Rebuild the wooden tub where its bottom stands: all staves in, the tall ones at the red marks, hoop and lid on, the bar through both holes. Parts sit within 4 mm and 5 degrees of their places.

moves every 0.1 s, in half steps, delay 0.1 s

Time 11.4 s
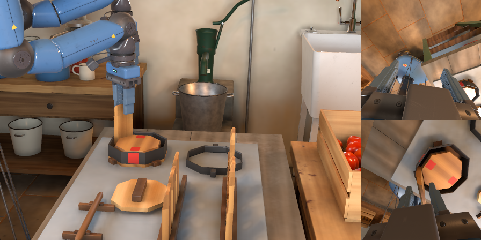C519 R462613604500600500564500423036e406561548 L454595677500600500576500435094e381553648

R491480498
R489470491500498500500
R492462479500494500500
R504464462500488500500
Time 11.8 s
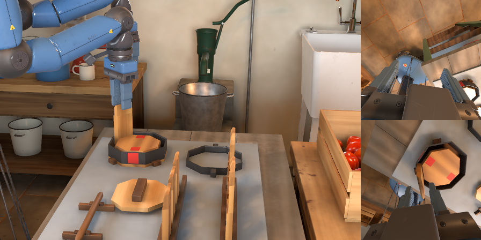C519 R460608603500600500565500424036e405561547 L454595677500600500576500435094e381553648

R520476438500482500500
R535488417500478500500
R545494402500474500500
R548500393498472501500
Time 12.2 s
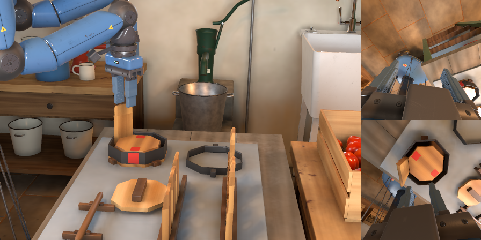C519 R465603588500600501575501434036e402562543 L454595677500600500576500435094e381553648

R552502391498472501500
R554504391498472499500
R554504391499470498500
R554504391499470498500
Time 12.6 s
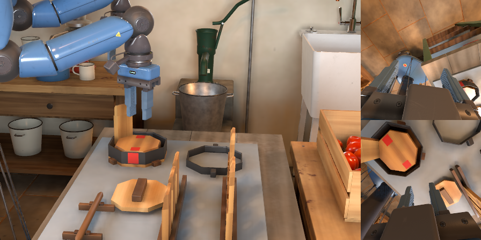C519 R477604564500600501588501452036e402562541 L454595677500600500576500435094e381553648

R554504391498472499500
R552504391498472499500
R553502393498472499500
R551502396498474499500
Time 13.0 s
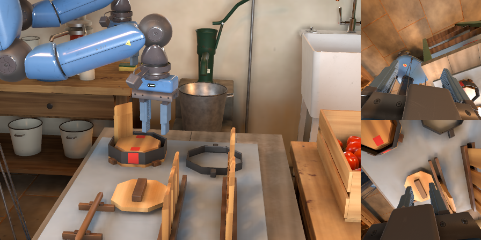C519 R488604541500600501596500472036e408561540 L454595677500600500576500435094e381553648

R549502403498476501500
R540500422498480501500
R526500447498486499500
R515500471498492499500
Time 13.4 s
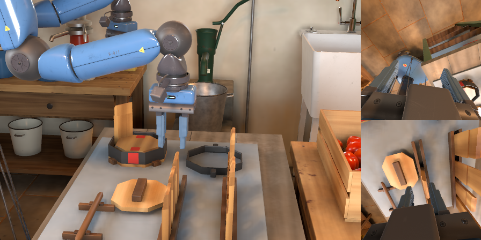C519 R497605522500600500599501488036e419559536 L454595677500600500576500435094e381553648

R505498488
hold
R500500500500500500500
hold
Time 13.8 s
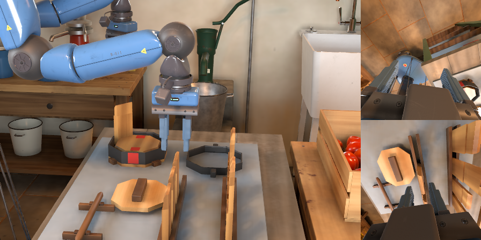C519 R498605519500600500600500491036e421559535 L454595677500600500576500434094e381553648

hold
hold
R500510500
R501524502
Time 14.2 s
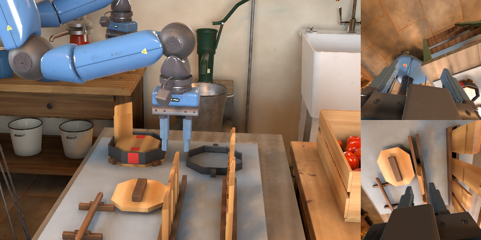C519 R498605519500600500600500491036e421559535 L454595677500600500576500434094e381553648

R501536502
R500540500499498498464
R500530500
R500516500
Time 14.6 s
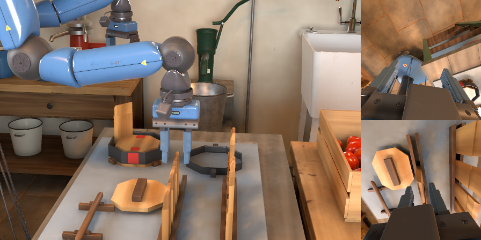C519 R498613520500600500600500491036e420559535 L454595677500600500576500435094e381553648

hold
hold
hold
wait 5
R499486498
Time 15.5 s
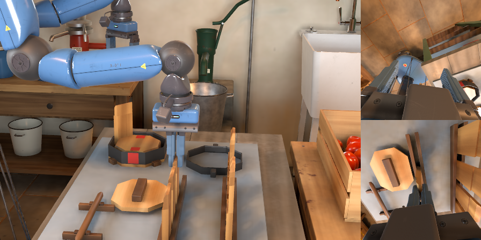C519 R498614520500600500600500491008e420559535 L454595677500600500576500435094e381553648

R500470500
R500454500
R499446504
R488456518
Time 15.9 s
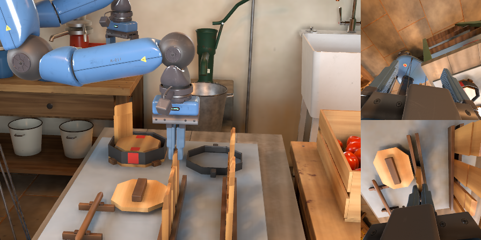C519 R499608519500600500600500491008e420559535 L454595677500600500576500435094e381553648

R476472538
R459486568
R447494590
R437498601
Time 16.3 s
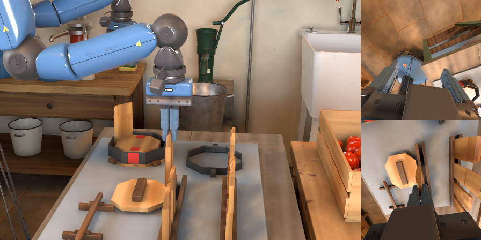C519 R494601528501600499600499491008e416560538 L454595677500600500576500435094e381553648

R435500606
R435500608502502501500
R435500608
R435502608
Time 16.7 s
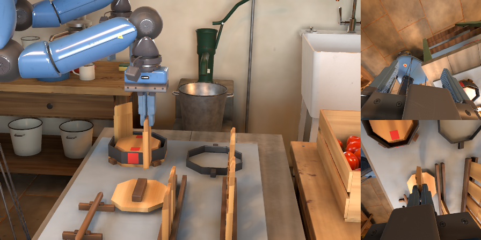C519 R480601551501600499600499491008e403562540 L454595678500600500576500435094e381553648

R435502608
R436500610
R437500607
R443500593
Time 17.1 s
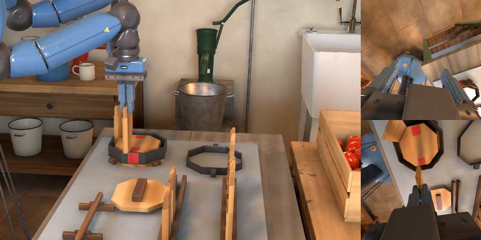C519 R466601575501600499600499491008e397562539 L454595677500600500576500434094e381553648

R456500577
R471498552
R485498527
R495500510
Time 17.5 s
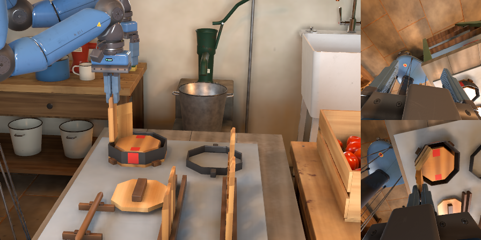C519 R456601591501600500600499491008e398562540 L454595678500600500576500435094e381553648

hold
R500500500
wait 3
R503502503
R506506507499498502500
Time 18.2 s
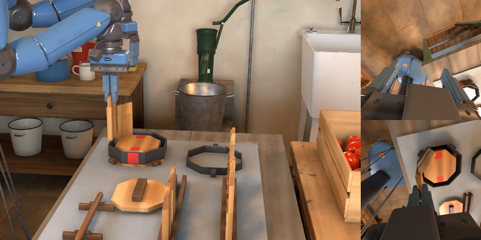C519 R455601593500600500600500491008e398562540 L454595677500600500576500435094e381553648

R505508505
R502512501500500500500
R500522500
R500530500
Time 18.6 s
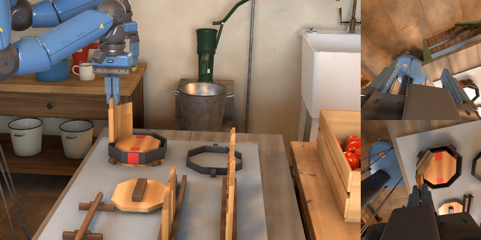C519 R456603593499600500600501491008e399562541 L454595677500600500576500435094e381553648

R500534500
R500532500
R500524500
R500514500
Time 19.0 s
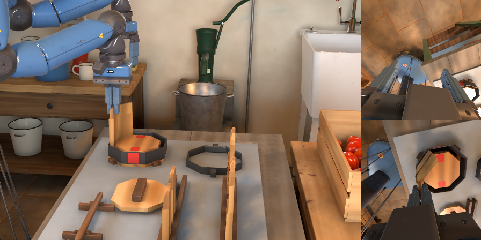C519 R456611594499600500600501491008e398562540 L454595677500600500576500435094e381553648

R498506499
hold
hold
hold
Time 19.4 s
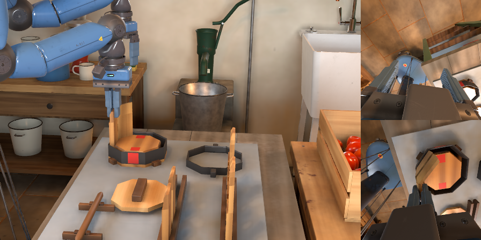C519 R456612594500600500600500491008e398562540 L454595677500600500576500434094e381553648

R500502500500500500528
hold
hold
hold
hold
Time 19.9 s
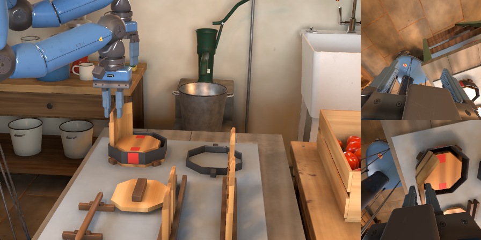C519 R456613594500600500600500491029e398562540 L454595677500600500576500435094e381553648

hold
R499500496
R494498481500498500500
R493496460500494500500
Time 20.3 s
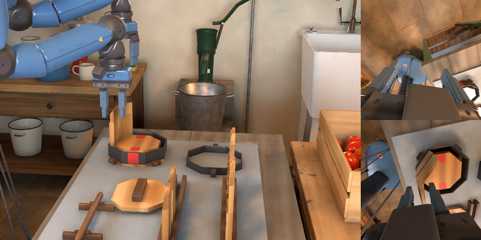C519 R456613593500600500600500491036e398562540 L454595677500600500576500435094e381553648

R499494438500492500500
R509492423500490500500
R538490423
R569490428
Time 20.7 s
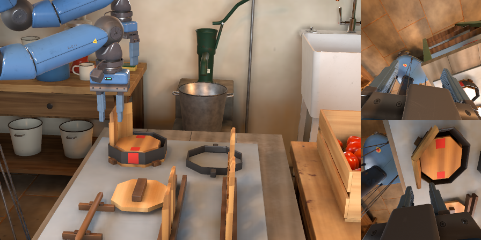C519 R456611581500600500600500497036e391562535 L454595677500600500576500434094e381553648

R595492433
R611490437498502501500
R618490439498504501500
R620488439499506498500
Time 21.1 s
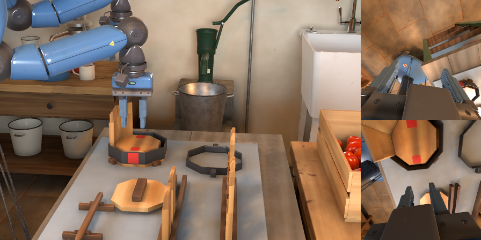C519 R475609566499600500600501497036e400562541 L454595677500600500576500435094e381553648

R620488439
R617488437498504499500
R617488437498504499500
R616488440499504498500
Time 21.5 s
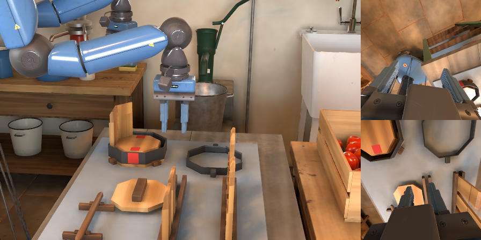C519 R500607552499600500600501494036e422559543 L454595677500600500576500435094e381553648

R611488443499504498500
R601488446499504498500
R576490460
R547492474
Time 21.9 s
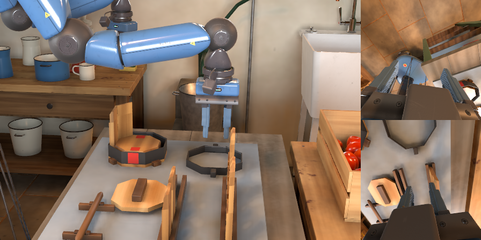C519 R524605539500600500600501491036e444549540 L454595677500600500576500435094e381553648

R522494490
R508496498
hold
hold
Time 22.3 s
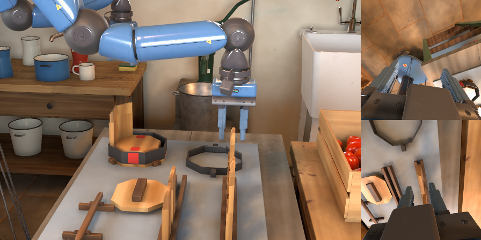C519 R530605536500600500600500491036e450545538 L454595677500600500576500434094e381553648

hold
hold
R500500500
hold
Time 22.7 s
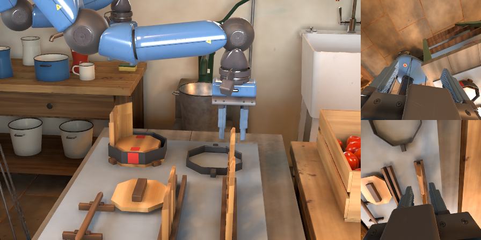C519 R530605536500600500600500491036e450545538 L454595677500600500576500435094e381553648

hold
R500512500
R500526500
R500536500
R500540500500500500464
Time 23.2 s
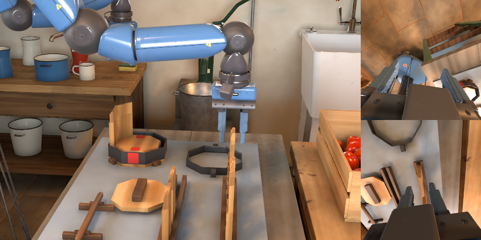C519 R530608536500600500600500491036e450545538 L454595677500600500576500435094e381553648

R499530498
R499514498
R500504500
hold
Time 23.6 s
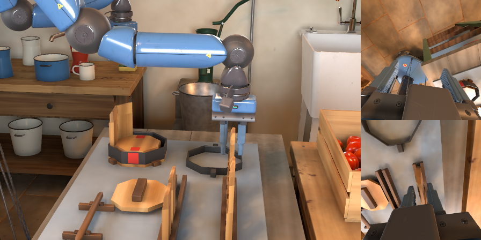C519 R530614536500600500600500491020e451545538 L454595677500600500576500434094e381553648

hold
hold
R498488501
R498474501
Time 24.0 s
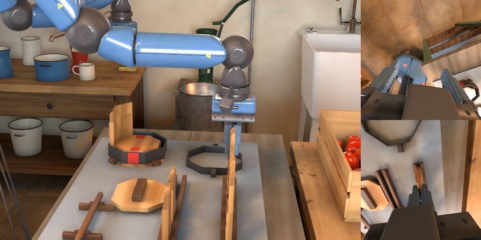C519 R530614536500600500600500491008e451545538 L454595677500600500576500434094e381553648

R500456500
R496446501
R482454509500494500500
R465470523501488502500
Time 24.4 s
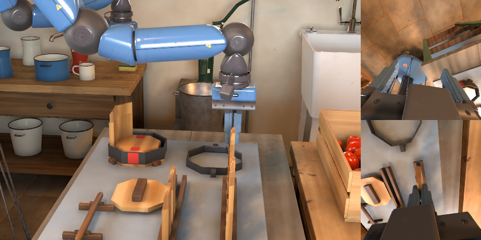C519 R530606536500600500600500491008e450545538 L454595677500600500576500435094e381553648

R438484539501482502500
R415494553500474500500
R401500562500468500500
R396500565500466500500
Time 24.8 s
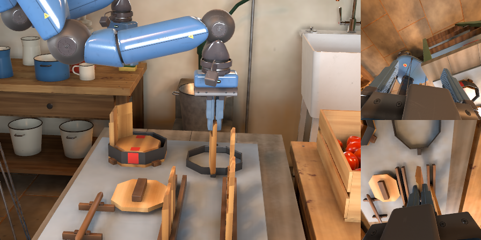C519 R518601544500600500600500504008e438552541 L454596677499600500576500435094e381553648

R394500566501466502500
R394500566501466502500
R396502565501466502500
R396502565501468502500
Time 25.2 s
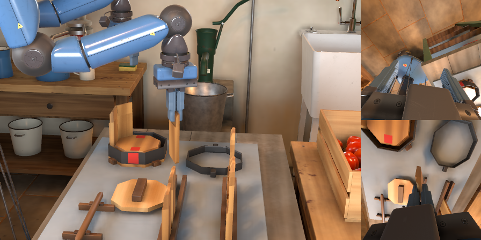C519 R495601558500600500595500530008e418560544 L454595677500600500576500435094e381553648

R394500566501468502500
R395500563500466500500
R406502558502470499500
R424500547502476501500
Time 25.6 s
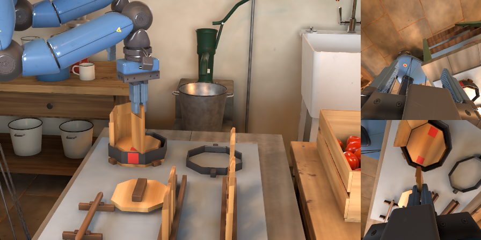C519 R472601573501600499585500553008e401562541 L454595677500600500576500435094e381553648

R449500531501484502500
R474502518501490502500
R490502509
hold
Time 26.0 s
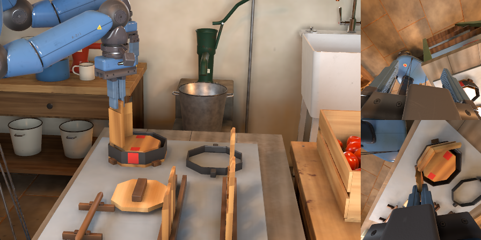C519 R460601580500600500577500563008e395562538 L454595677500600500576500434094e381553648

hold
hold
R499502504
R500504506499500498500
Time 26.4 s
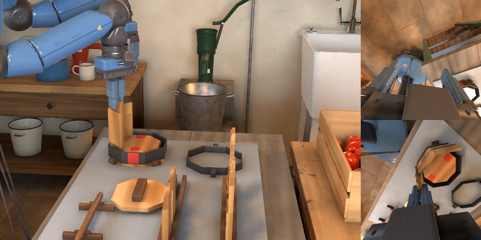C519 R460601580500600500577500564008e395562538 L454595677500600500576500434094e381553648

R501508504
R501514502
R500522500
R500530500
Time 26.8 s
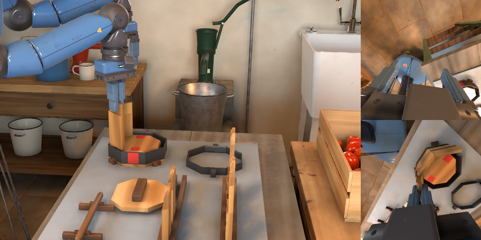C519 R460604581501600500577500564008e395562538 L454595677500600500576500435094e381553648

R500534500
R498532501
R498524501
R500514500
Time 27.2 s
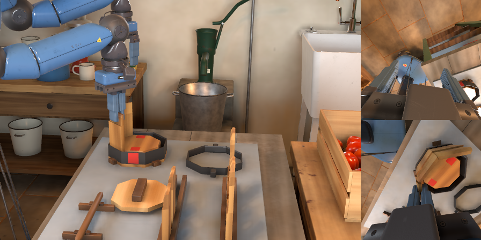C519 R460611581500600500577500564008e394562537 L454595677500600500576500435094e381553648

hold
hold
R500504500500500500528
hold
hold
